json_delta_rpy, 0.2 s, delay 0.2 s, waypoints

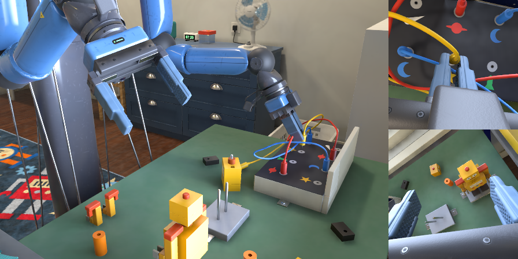R 458 -240 287, 71 -5 -71, -29 -93 -23, 94. L 536 247 88, 56 0 -83, 1 -100 0, 12. Base. Camera 768 -595 444, -52 77 -38, 83 56 0

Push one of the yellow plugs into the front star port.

{"right": {"position": {"x": -0.1, "y": 0.0, "z": 0.3}}, "left": {"position": {"x": 0.0, "y": 0.0, "z": -2.0}, "grip": 0.00}, "base": {"forward": -0.4, "left": -0.5, "turn_left": -0.1}}
